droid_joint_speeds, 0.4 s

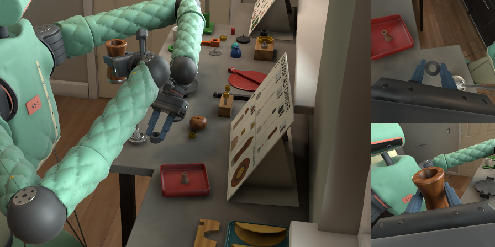R joints 96 53 -75 130 -6 59 -69, 419 -35 301, -68 70 -19, 72 70 0, 48. L joints 99 44 -95 128 121 -48 -38, 531 -39 68, -25 -66 -71, -94 35 0, 35. Torso joints 435. Camera 902 -1561 1020, -16 85 -50, 98 19 2

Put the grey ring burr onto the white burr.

[0.00, 0.00, 0.00, 0.00, 0.00, 0.00, 0.00, 0.66, 0.19, 0.10, 0.29, 0.01, 0.45, -0.35, -0.14, 0.74, -0.003]
